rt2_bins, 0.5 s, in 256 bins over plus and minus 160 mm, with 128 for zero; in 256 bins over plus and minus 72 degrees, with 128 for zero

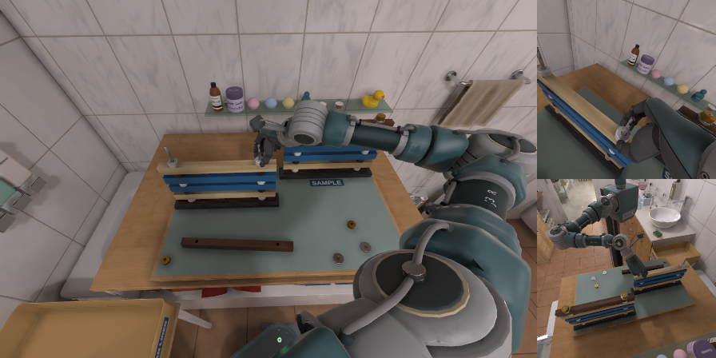R 503 -259 1093, 10 31 -94, 96 -27 1, 22, tips 15 28 124, 24 66 125, 6 65 125, -10 43 56, -22 42 51. Base. Head -32 50. Camera 118 -46 1518, 55 -34 -76, -53 -85 0

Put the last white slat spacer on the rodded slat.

0 128 128 128 128 128 128 183 127 120 130 129 135 129 128 132 129 128 128 128 128 128 128 128 128 128 128 128
